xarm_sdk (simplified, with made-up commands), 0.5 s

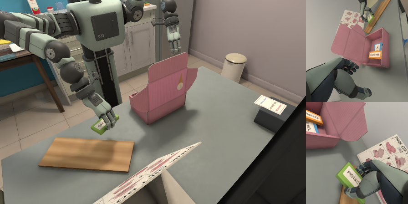R 596 -266 918, -1 -2 -100, 95 32 -2, 46, tips 13 10 105, 18 69 105, 4 70 105, -11 70 102. L 494 160 1021, 12 15 -98, -80 60 -1, 60, tips 12 -3 104, 18 -76 105, 4 -76 105, -11 -76 102. Base. Camera 1056 -390 1379, -61 45 -65, 61 79 -3
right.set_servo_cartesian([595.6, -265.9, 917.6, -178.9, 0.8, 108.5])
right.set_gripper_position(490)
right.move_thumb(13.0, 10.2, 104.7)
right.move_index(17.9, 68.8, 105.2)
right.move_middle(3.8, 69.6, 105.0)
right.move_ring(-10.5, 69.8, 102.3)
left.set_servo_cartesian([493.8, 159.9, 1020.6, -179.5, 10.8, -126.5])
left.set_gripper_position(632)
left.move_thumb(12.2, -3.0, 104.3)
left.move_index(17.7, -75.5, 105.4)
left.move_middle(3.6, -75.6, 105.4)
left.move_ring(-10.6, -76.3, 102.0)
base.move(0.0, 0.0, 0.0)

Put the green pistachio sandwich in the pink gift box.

right.set_servo_cartesian([566.0, -170.5, 940.8, -177.2, 1.8, 140.3])
right.set_gripper_position(335)
right.move_thumb(13.1, 22.4, 103.6)
right.move_index(17.8, 61.9, 104.5)
right.move_middle(3.8, 66.8, 104.4)
right.move_ring(-10.4, 68.3, 102.3)
left.set_servo_cartesian([494.2, 160.1, 1020.6, -179.5, 10.7, -126.5])
left.set_gripper_position(636)
left.move_thumb(12.3, -2.8, 104.3)
left.move_index(17.7, -75.2, 105.4)
left.move_middle(3.6, -75.9, 105.4)
left.move_ring(-10.6, -76.5, 102.0)
